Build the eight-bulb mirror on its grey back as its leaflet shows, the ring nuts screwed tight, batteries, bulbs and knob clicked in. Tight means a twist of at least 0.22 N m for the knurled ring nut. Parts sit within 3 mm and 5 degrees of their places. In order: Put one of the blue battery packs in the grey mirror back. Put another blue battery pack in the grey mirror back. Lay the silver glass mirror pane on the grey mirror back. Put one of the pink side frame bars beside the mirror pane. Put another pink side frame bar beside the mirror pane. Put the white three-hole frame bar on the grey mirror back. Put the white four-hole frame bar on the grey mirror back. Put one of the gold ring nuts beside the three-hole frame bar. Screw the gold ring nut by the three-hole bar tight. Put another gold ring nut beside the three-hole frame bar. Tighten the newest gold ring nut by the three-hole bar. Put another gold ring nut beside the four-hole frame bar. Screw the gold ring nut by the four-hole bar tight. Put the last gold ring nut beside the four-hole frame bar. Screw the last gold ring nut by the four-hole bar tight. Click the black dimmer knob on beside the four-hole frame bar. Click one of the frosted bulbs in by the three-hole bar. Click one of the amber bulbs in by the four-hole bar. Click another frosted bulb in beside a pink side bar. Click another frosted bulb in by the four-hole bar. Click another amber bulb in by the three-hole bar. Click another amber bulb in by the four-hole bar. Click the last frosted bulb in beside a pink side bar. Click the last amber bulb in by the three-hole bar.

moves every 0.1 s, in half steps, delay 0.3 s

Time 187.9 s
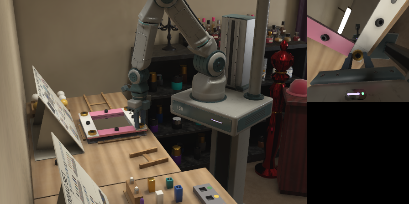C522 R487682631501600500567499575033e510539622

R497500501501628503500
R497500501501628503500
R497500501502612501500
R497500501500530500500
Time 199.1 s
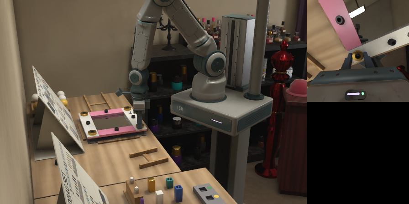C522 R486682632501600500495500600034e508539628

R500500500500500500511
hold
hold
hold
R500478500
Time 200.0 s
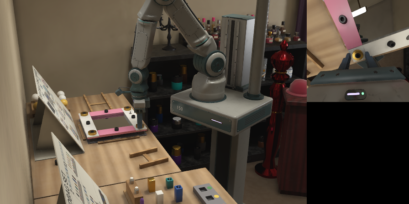C522 R486680632501600500493500600045e509538628

R407486415500546507500
R401498410502548508500
R399504409503548509500
R401508410503548509500
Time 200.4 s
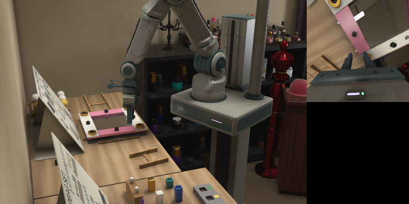C522 R475672621497600500515500599034e518536618

R402508409503548509500
R403510410503548509500
R403512410503548509500
R402514411505548508500
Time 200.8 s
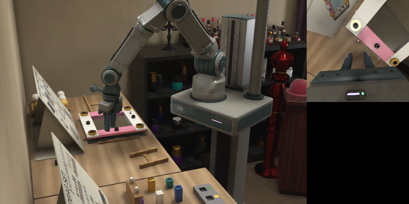C522 R454673603493600505547499588034e517547600

R401516413506548506500e467616443
R404516412506548506500e458624459
R406518414506548506500
R417516426504542505500
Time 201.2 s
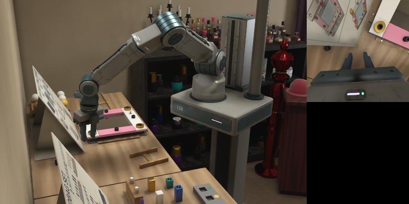C522 R435675585490599512573499568034e514566584

R428516438504536505500
R450510459502526504500
R474506481
hold
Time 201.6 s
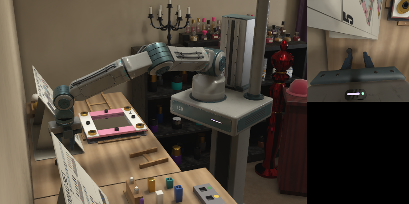C522 R417678568492598519591499542034e503591579

hold
hold
hold
hold
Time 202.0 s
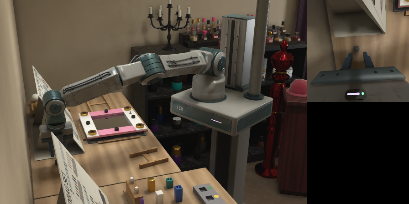C522 R412679564493598521594500534034e496602583

R500498500
R500498500
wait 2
R499504502
R495522508
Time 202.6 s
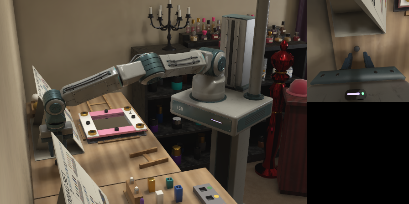C522 R412679564492598520594500534034e496602583

R490544515
R489554517
R492550512
R496532507
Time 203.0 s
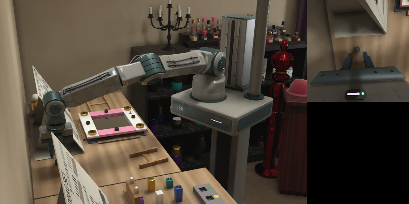C522 R412682565492598520594500534034e496602583

hold
R499502502
hold
R500500500500500500466
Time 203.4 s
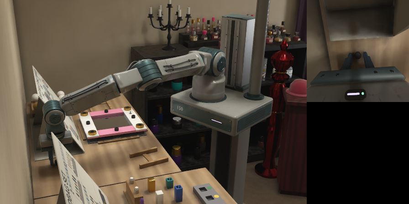C522 R410690567493598521594500534034e493608585

hold
hold
hold
hold
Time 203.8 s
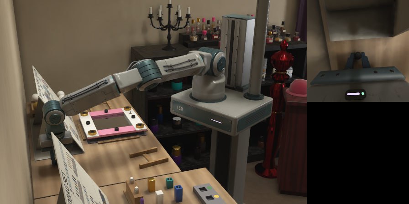C522 R410690567493598520594500534021e493608585

hold
R500488500
R505474503
R527452513500492500500
R557440529500484500500e570400457
R585442550500478500500e592378457
R599456568500476500500e594378472
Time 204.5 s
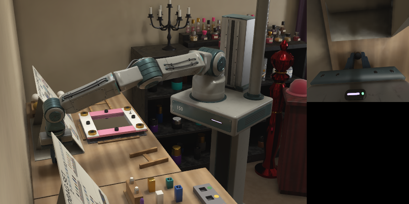C522 R411687568492598520594500534020e494606585

R602470582501474498500
R600478588501474498500
R595482592503474499500
R589486598503476499500
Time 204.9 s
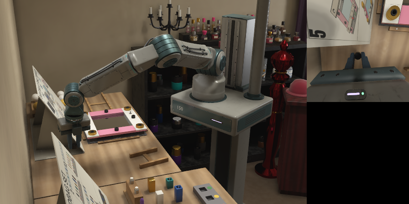C522 R428677578489598518587501549020e510584577

R582488605501476498500
R576492611501476498500
R570492616501476498500
R565494618501474498500
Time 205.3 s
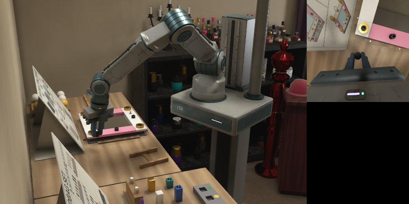C522 R447674597486598516577500564020e521563582

R558496620501474498500
R550498622501476498500
R542500624500476500500
R534500624500476500500
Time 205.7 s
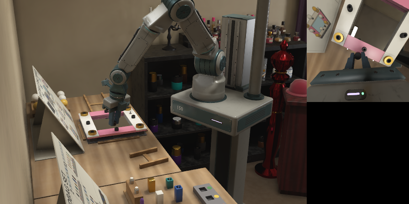C522 R461673620484598514564500577020e522547597

R526500619501478498500
R521500608501480498500
R514502604500480500500
R507502607500480500500
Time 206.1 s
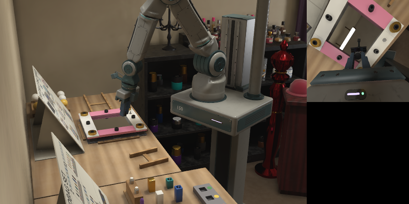C522 R469673644481598511550500586020e515536623

R502502594500484500500
R499502554
R501500517
hold
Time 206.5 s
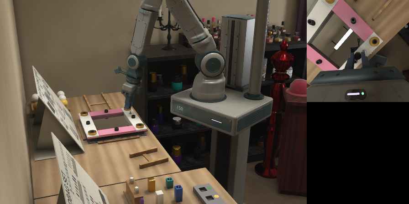C522 R471673665480598508537500593020e511533648

hold
R509514497
R514528493
R513528494
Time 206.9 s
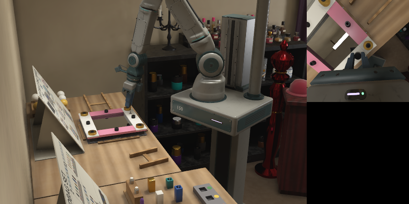C522 R471673669480598508536500593020e511533655

R506520499
R503516499
R500516500
R498520499
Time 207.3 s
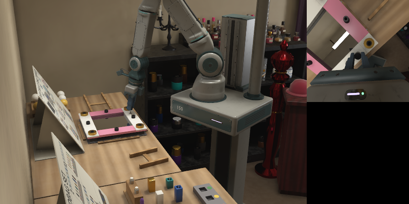C522 R473677668480598508536500593020e508535658

R500524500
R500526500
R500524500e479520522
R500524500
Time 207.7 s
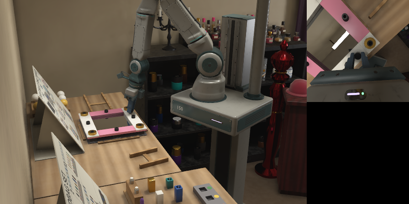C522 R473681668480598508536500593020e505537660

hold
hold
R500510500
R503498499
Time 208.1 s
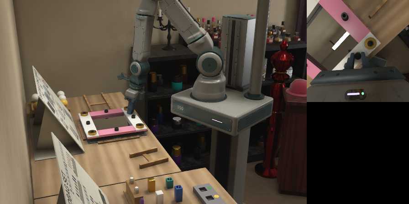C522 R473682668479597508536500593020e503539663

R503496499
hold
hold
R503498499499498497512
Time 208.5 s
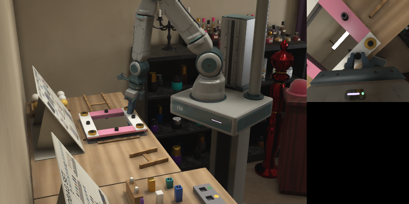C522 R473682668480598508536500593020e504539662

hold
hold
hold
hold
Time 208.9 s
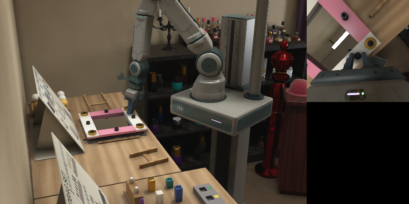C522 R474682668480598508535500594032e504539662

hold
R500502500
hold
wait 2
R500484500
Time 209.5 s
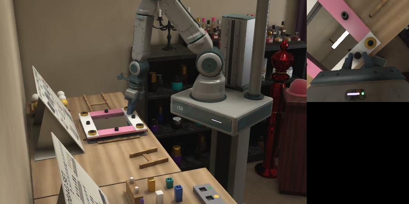C522 R474682668481598508535500594032e504539662

R493468503500500500520
R469456516
R437454528
R405464544502498501500
R389476550
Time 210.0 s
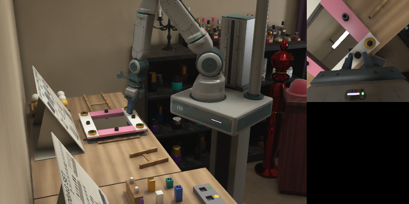C522 R473679669481598508535500594038e506537660

R383488556
R382492555500498500500
R382496555
R382498555
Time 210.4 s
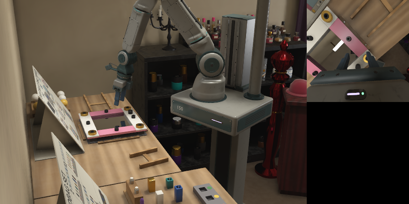C522 R457672676480598508534499594052e505537654

R382502555499498502500
R382502555
R382504555501498503500
R382504555
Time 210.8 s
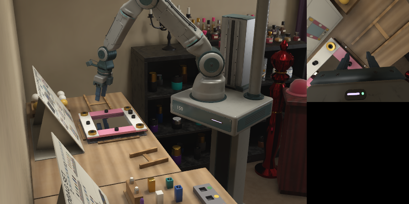C522 R433670687481598507533499594052e494546656

R382506555502498501500
R382506555
R390506549499498502500
R405506541
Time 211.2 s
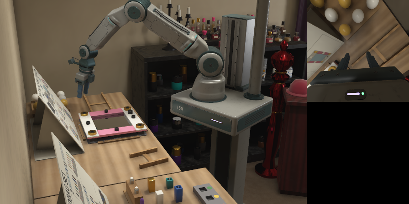C522 R409671698480598507532500595052e482561662

R442502527501498503500
hold
hold
hold
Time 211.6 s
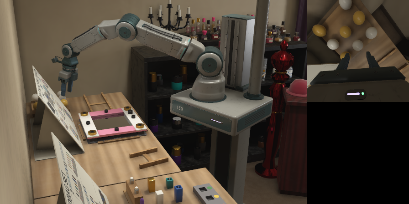C522 R387672708480598507532500595052e473583670

hold
R498500499
R498504499
R494526501
